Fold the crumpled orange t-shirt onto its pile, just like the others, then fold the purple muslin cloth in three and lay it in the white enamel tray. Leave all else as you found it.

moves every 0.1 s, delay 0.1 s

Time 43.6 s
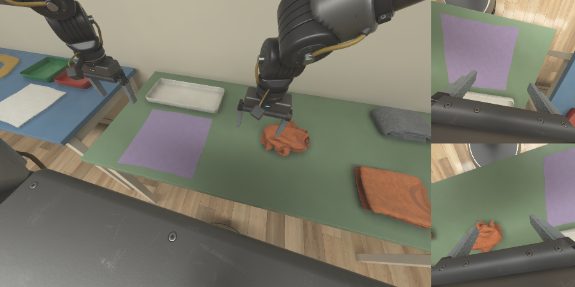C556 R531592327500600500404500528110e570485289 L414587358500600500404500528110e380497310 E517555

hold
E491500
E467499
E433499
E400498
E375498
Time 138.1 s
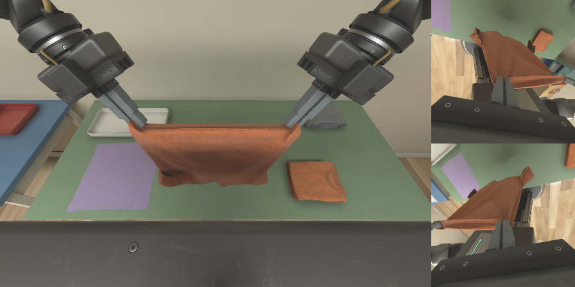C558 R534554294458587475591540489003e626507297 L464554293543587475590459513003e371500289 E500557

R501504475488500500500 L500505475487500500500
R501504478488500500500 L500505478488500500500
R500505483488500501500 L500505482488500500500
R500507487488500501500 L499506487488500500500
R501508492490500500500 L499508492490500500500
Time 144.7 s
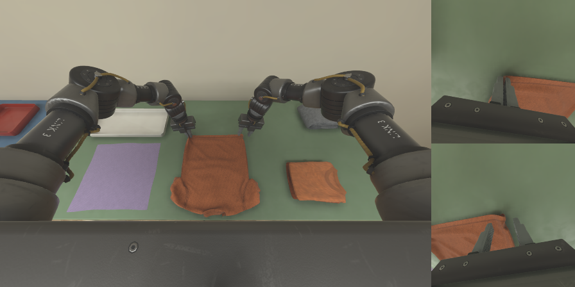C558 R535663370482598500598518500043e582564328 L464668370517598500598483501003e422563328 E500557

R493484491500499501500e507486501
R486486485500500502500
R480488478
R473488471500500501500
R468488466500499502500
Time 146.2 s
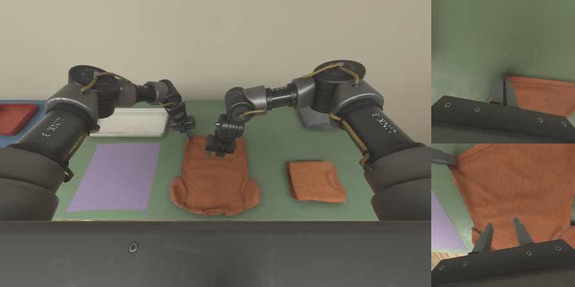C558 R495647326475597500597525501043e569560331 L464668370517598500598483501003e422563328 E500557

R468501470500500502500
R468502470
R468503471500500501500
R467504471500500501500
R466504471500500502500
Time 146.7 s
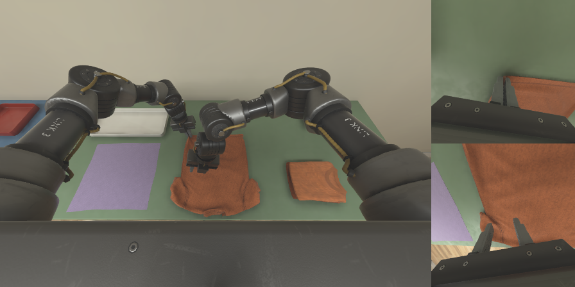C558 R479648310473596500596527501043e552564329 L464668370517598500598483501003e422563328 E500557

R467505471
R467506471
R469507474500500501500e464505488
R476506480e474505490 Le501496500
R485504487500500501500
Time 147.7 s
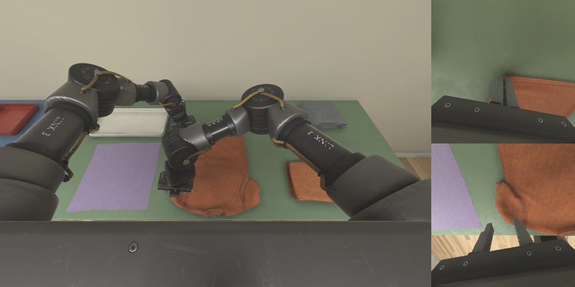C558 R457652292471596500596529501043e529570322 L464668370517598500598483501003e422562329 E500557

R499504500500500499500
R498510499500500498500
R498517498500500497500
R497522498500500495500
R497523499500500495500
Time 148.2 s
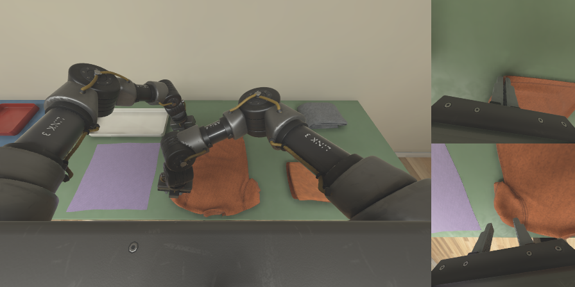C558 R457656292473596500596527501043e527572320 L464668370517598500598483501003e422562329 E500557

R497521499
R498518500
R499515500
R500511500e503514496
R500507499e504515496
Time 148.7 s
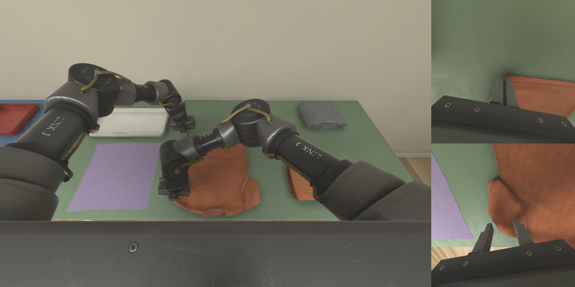C558 R456666292477597500597523501043e523578316 L464668370517598500598483501003e423562329 E500557

R500504500e503510497
hold
hold
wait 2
R500500500500500500497
hold
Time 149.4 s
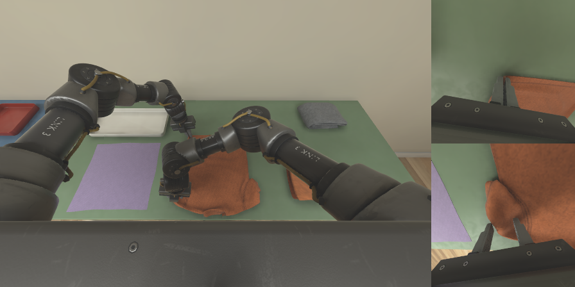C558 R455669292477597500597523501043e524582315 L464668370517598500598483501003e422562329 E500557

hold
R500500500500500500497
hold
R500500499500500500497
hold
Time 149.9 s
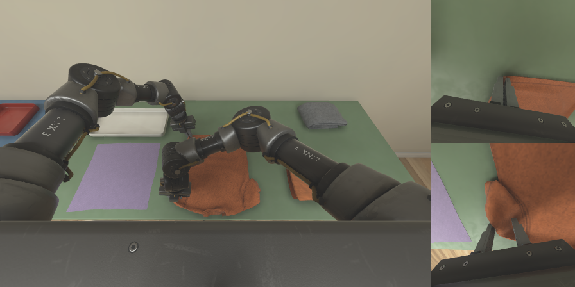C558 R455669292477597500597523500038e524582315 L464668370517598500598483501003e422562329 E500557

R500500500500500500497
hold
R500500500500500500497
hold
R500500500500500500497
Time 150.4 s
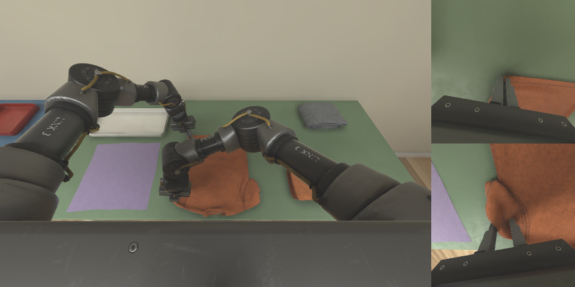C558 R455669292477597500597523500029e524582315 L464668370517598500598483501003e422562329 E500557

hold
R500500500500500500497
hold
R500500499500500500497
hold
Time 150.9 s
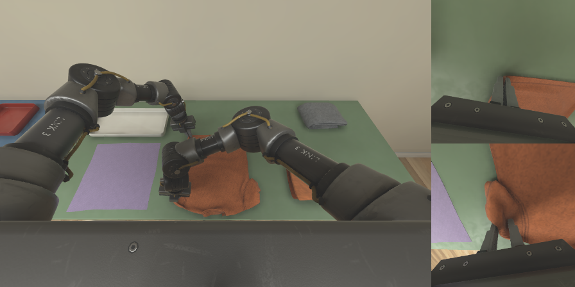C558 R455669292477597500597523500023e524582315 L464668370517598500598483501003e422562329 E500557

R500500500500500500497
hold
R500500500500500500497
hold
R500500500500500500497
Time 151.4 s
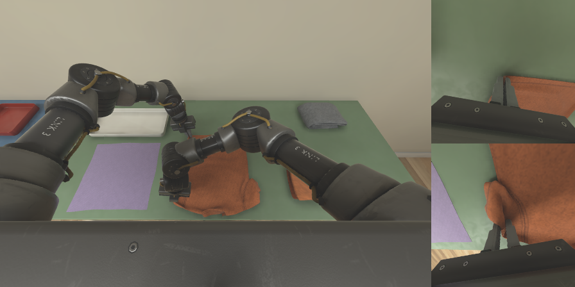C558 R455669292477597500597523500014e524582315 L464668370517598500598483501003e422562329 E500557

hold
R500500500500500500497
hold
R501500500500500500497
hold
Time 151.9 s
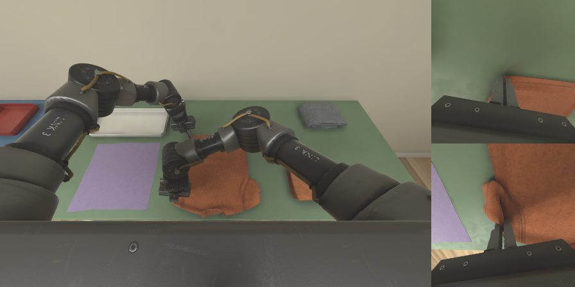C558 R455669292478597500597522500006e524582315 L464668370517598500598483501003e422562329 E500557

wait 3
R500500499500500500508
hold
hold
R500501500500500500508
hold
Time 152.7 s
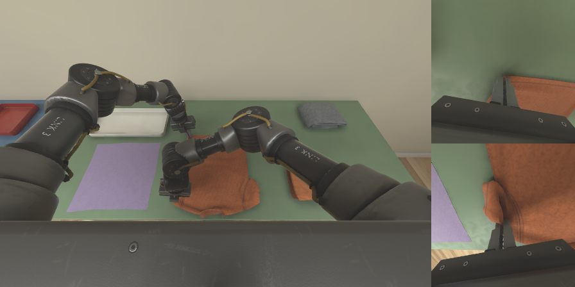C558 R456669292478597500597522500004e524582315 L464668370517598500598483501003e422562329 E500557

hold
hold
R501495500500500501490 L501496500501500500500
R503489500 L502493500502500501500
R507483500500500502500 L504489500502500502500
R510481499500500503500 L508488499503500503500
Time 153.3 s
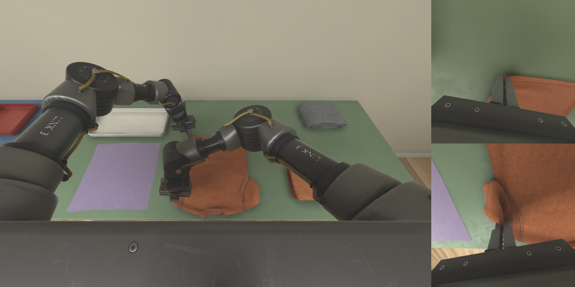C558 R456667292477597500597523500004e525581316 L465667370517599501599483501003e422561329 E500557

R514480500500500503500 L511487500504500504500
R517482499500500504500 L512489499505500505500
R521483499500500505500 L515489500506500506500
R525485499500500506500 L517490500506499506500
R528489499500500506500 L520493499506499506500
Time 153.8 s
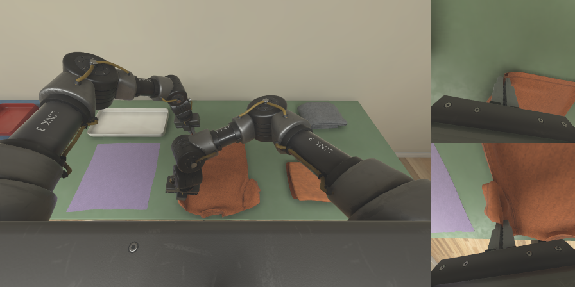C558 R464657291470595500595530500003e536578322 L470661370510599509599490500003e425556330 E500557

R528494499500500506500 L520496499507499507500
R528499499500499506500 L520500499508499507500
R529503499500499506500 L520503499508499507500
R528507499500500506500 L519505499507499507500e526512497
R525509499500500506500 L518506499507499507500
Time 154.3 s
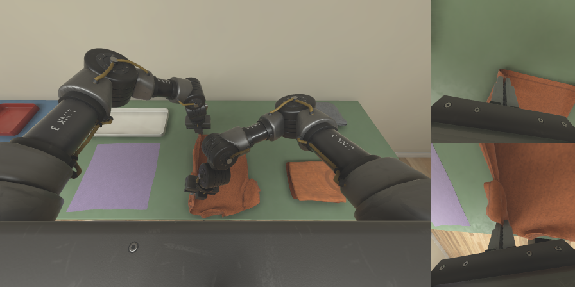C558 R478655291460592500592540501003e557580325 L480659370498598521600501501003e438555330 E500557

R522511500500500505500 L515508499506499506500
R519513499500500504500 L513509500505499504500
R516517499500500504500 L510511500504498503500
R513519499500500504500 L508513500504498503500
R509516500500500503500 L506511500503499503500e512516495
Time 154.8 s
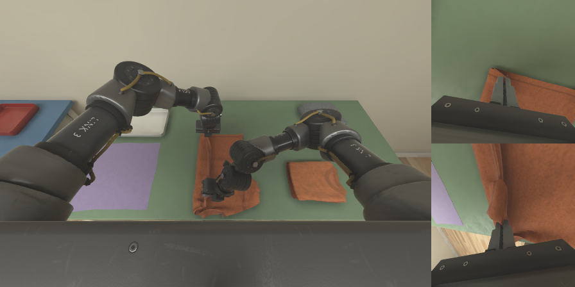C558 R489661291453588500588547501003e577590320 L488663369489595530599510504003e450561328 E500557

R506512500500500502500 L504508499502500502500e505515496
R502506500 L501504500
L499501500501500501500
hold
hold
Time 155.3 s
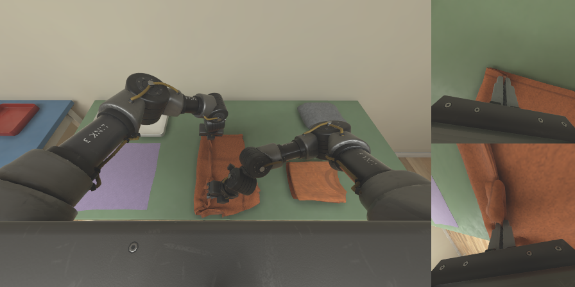C558 R492666291450587500587550501003e585595316 L490667369486593534599513505003e454567326 E500557

hold
R500500500500500500521 L500500500500500500521
L500500500
hold
hold
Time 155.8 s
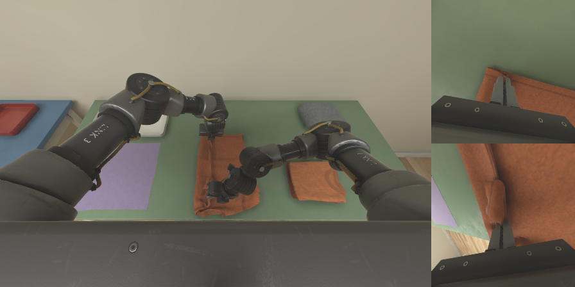C558 R492666291450587500587550501008e585595316 L490667369486593534599513505009e454567326 E500557

hold
hold
hold
R500499500 L501500500
R502499500 L502500500
R503498500 L503499499
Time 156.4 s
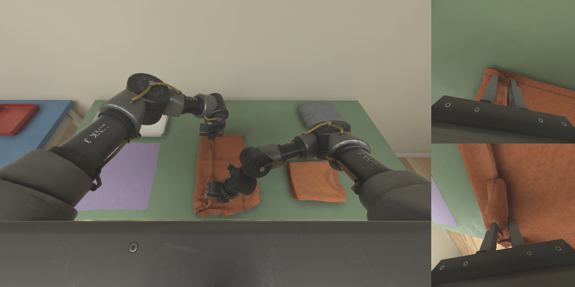C558 R492666291450587500587550501024e585595316 L490667370486593534599513505024e454567326 E500557

R506497499e506496502 L506498499
R510495499e511494502 L512496499
R516491500e514490502 L514492499500500499500
R520483500500500498500 L510484497499501497500
R523476500500500496500 L503475493498502495500
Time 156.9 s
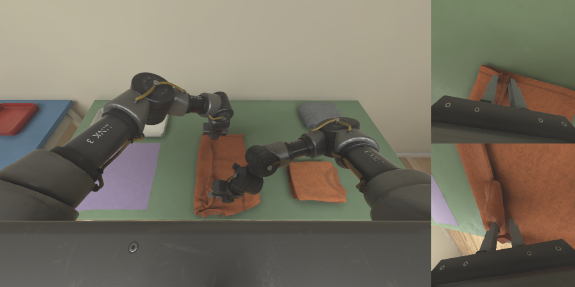C558 R497663291450587500587550501024e589592316 L494664369487593534599512505024e457566326 E500557

R525471502500500494500 L497467488498502493500
R528471503500500493500 L493467483497502492500
R535477506501500492500 L487474478495502492500
R543485509502500492500 L479484474493502493500
R551489513502500492500 L471489468492502494500
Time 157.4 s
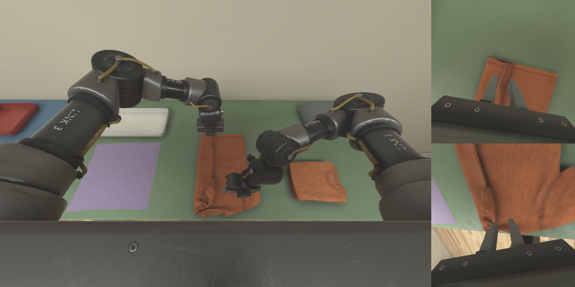C558 R513650293460592501592540501024e593575323 L491650361500596529600500501024e442555330 E500557

R553491516502500492500e539470491 L466491464493502494500
R550493519502500492500 L465492461493501494500e445494495
R543495523503500492500 L468494459492501493500e450496492
R531497526503501493500 L479497459493501493500e461498492
R519499530504501494500 L492500458493501494500e475503494
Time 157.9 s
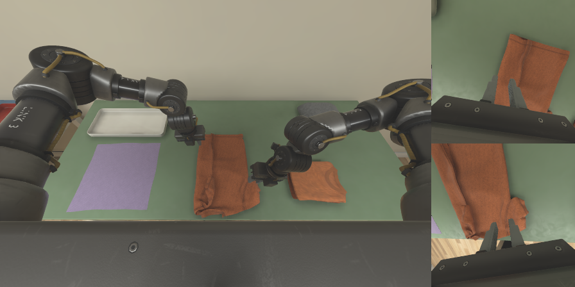C558 R537646303472596506596528503024e611562318 L476646342512598517599488499024e415551329 E500557

R511500537504500495500 L504501457494501495500e490506497
R507501543504500495500 L513501455494501496500e502509500
R506501549505501496500 L520500453495501496500
R505501552505501497500 L526500452495500495500
R505502551505501497500 L529501455495500495500
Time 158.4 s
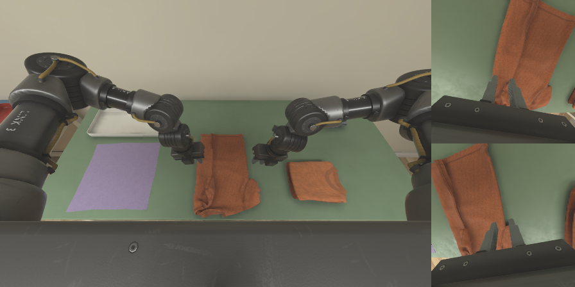C558 R542646324480597513598519503024e613556318 L481646319520598508598480499024e411554327 E500557

R505502549505500496500 L532500459495500496500
R504502544505500496500 L533500467495500496500
R502502539505501497500e488496507 L533500473496501497500
R499503533504501497500 L533502477498501498500
R497504530504501497500 L535503480
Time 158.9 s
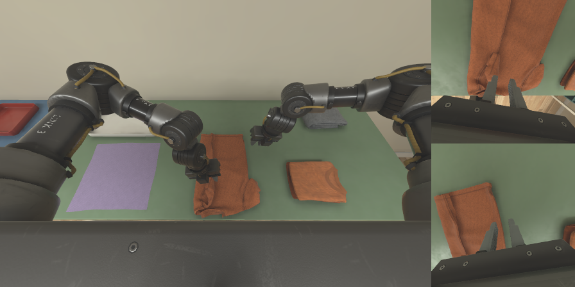C558 R544647347486597521599513503024e609555320 L497646301527596500596473501024e425560329 E500557

R495507527504501498500 L538504483e547504498
R492509527504501498500 L542505484e549504496
R490511525503501497500 L544506485e550506492
R487512522503500497500 L545507486e547508490
R484512520504500498500 L548508489
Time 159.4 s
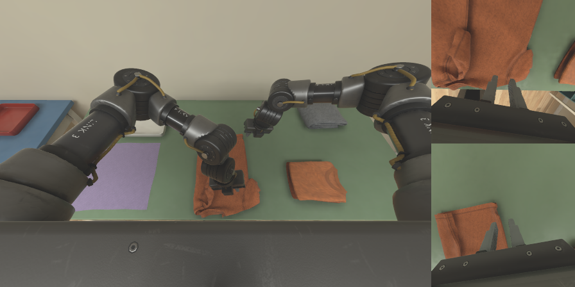C558 R540652361491596526600508503024e599557324 L518649292527596500596473500024e449564328 E500557

R484512517504501498500 L546508492
R488510512503501498500 L538506494
R492507507 L525504497
R495503503 L512502499
hold
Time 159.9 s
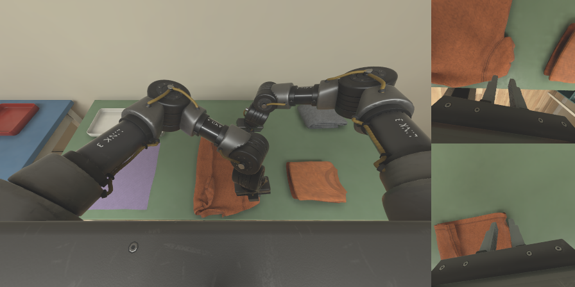C558 R534657368494595531600505502024e588561327 L537652289527596500596473500024e469567322 E500557

hold
R500499500
hold
R500500500500500500516 L500500500500500500520
R500503500 L502503500
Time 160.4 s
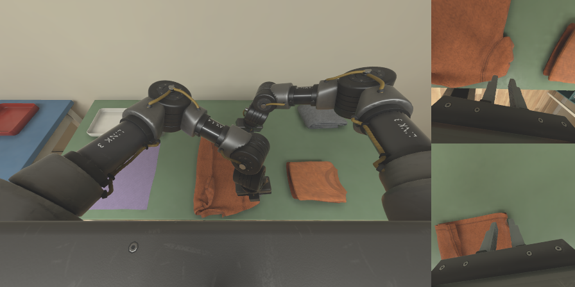C558 R533657368494595531600505502024e588562327 L537652289528596500596472500024e469568321 E500557

R499507500 L504507501500500501500
R498511501499500500500 L506512501500500503500
R498514501498500500500 L508516501500500504500
R499515501498500500500 L507518501500500504500
R499514501498500500500 L505517501500500503500e507517491
